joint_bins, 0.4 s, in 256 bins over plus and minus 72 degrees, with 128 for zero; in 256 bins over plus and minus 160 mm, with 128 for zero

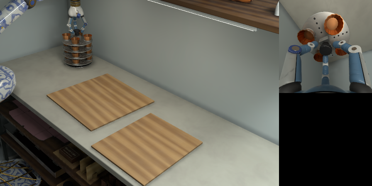R joints -1 54 14 42 -11 85 -115, 676 62 214, 0 0 -100, -57 82 0, 46, tips 0 -31 147, 27 16 146, -27 16 147. Torso joints 572. Base. Camera -442 -1551 917, 62 60 -50, 71 -71 4

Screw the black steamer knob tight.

130 129 135 128 122 129 86 84 128 128 128 128 128 128 128 128 128 128 128 128 128
